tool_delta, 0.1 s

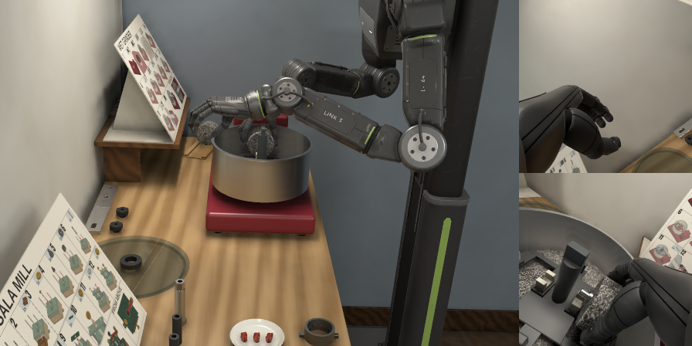R 31 619 1607, 2 98 -21, -100 0 -8, 66, tips 12 -2 105, 18 77 105, 3 77 105, -11 77 102, -23 75 91. L -101 493 1326, -57 82 -1, 82 57 2, 22, tips 12 -22 104, 18 -57 106, 3 -57 106, -11 -58 102, -23 -59 92. Base. Camera 795, 2 40 91, 100 -5 0

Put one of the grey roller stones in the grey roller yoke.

R499501499500499500485t500534499i500481499m500489499r501493500l500501500 L500500500i500500500m500500500l499500500 B500500500
